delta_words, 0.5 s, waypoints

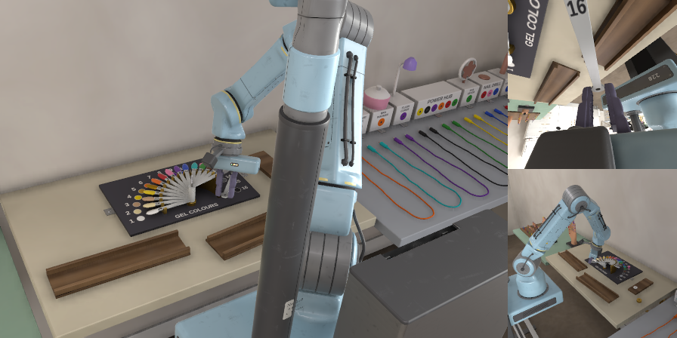R -11 753 1022, -6 93 -37, 99 0 -16, 17. Base. Camera 1679, 5 56 83, 100 -8 0

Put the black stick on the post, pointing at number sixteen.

R left 49 up 2 away 64 cw 31 close 17 B500500500
